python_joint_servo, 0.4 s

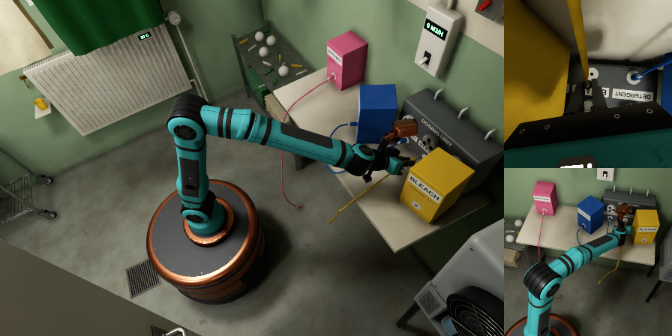R joints 17 12 106 77 20 -108, 899 -180 886, 86 9 -50, -26 92 -29, 14. Base. Camera 434 -787 1888, -6 59 -80, 97 -15 -19
arm.servo_j([0.300, 0.204, 1.843, 1.345, 0.351, -1.882])
arm.gripper.move(0.014)
base.move(0.000, 0.000, 0.000)

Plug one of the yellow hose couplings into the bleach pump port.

arm.servo_j([0.288, 0.239, 1.849, 1.458, 0.334, -1.997])
arm.gripper.move(0.000)
